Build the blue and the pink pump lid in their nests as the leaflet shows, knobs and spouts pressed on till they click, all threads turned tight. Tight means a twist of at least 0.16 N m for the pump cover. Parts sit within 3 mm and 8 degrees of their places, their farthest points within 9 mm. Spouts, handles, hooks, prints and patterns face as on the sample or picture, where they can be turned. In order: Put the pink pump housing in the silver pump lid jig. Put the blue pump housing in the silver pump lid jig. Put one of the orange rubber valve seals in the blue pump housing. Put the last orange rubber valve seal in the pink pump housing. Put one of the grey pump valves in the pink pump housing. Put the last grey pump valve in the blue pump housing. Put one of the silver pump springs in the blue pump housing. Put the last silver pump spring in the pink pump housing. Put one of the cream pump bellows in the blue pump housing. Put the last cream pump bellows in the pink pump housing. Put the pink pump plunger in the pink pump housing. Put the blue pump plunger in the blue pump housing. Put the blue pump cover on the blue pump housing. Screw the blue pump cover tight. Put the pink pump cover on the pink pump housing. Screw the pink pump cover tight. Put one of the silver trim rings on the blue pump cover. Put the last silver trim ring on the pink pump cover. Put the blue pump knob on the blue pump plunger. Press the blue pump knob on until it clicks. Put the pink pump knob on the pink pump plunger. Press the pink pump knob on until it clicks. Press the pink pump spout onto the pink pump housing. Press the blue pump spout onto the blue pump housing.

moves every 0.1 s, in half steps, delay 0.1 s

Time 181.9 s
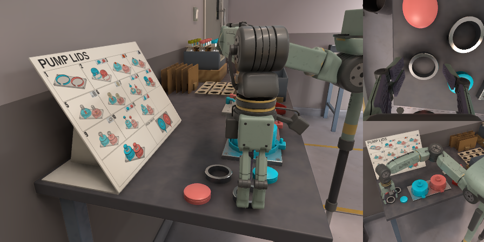C520 R530569351500600500517500599073e541511441

R502506500
hold
R500500500500500500476
hold
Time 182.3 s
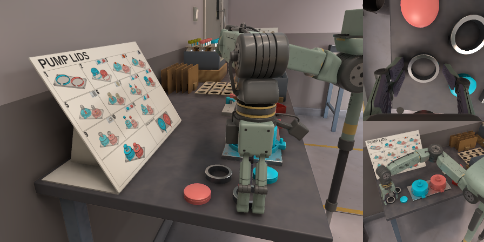C520 R530571351500600500517500599073e540512441

hold
hold
hold
hold
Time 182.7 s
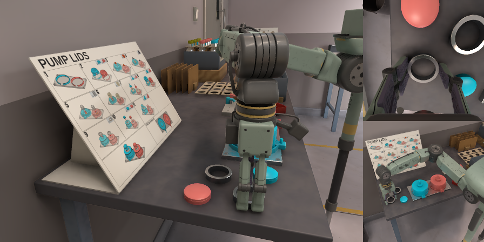C520 R530571351500600500517500599057e540512441

hold
hold
hold
hold
R500480500
